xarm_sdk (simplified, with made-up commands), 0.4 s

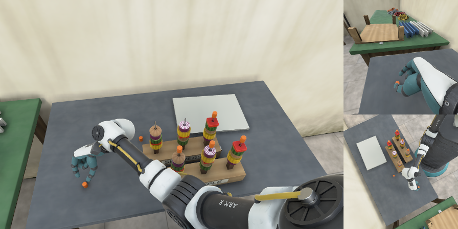R 545 -121 67, -20 51 -84, 94 35 -1, 15, tips 15 26 124, 15 68 125, 7 44 74, -10 40 66, -21 39 60. Base. Camera 120 -40 791, 39 -52 -76, -77 -63 4
arm.set_servo_cartesian([544.6, -121.4, 67.4, -179.5, -33.2, 110.2])
arm.set_gripper_position(129)
arm.move_thumb(15.3, 26.2, 124.2)
arm.move_index(15.4, 67.7, 125.1)
arm.move_middle(6.5, 43.8, 74.0)
arm.move_ring(-9.7, 39.8, 66.4)
arm.move_little(-21.4, 39.2, 60.0)
base.move(0.0, 0.0, 0.0)

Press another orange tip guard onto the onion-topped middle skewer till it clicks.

arm.set_servo_cartesian([546.7, -114.4, 46.2, -180.2, -32.8, 110.1])
arm.move_thumb(15.1, 26.6, 124.0)
arm.move_index(15.3, 67.3, 124.9)
arm.move_middle(6.5, 43.5, 73.7)
arm.move_ring(-10.6, 40.2, 65.9)
arm.move_little(-21.3, 39.2, 60.1)
base.move(-0.1, -0.2, 0.0)
